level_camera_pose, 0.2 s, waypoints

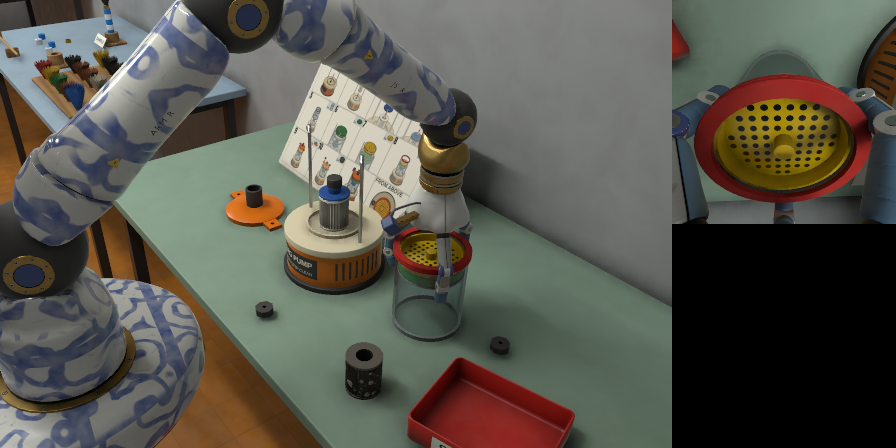R 147 563 774, 0 100 5, -11 -5 99, 103, tips 0 -62 147, 51 29 147, -51 29 147. Base. Camera 665, 0 53 85, 100 0 0
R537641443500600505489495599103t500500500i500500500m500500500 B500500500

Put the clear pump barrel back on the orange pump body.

R537640443500600505489495599088t500516500i479489499m520488499
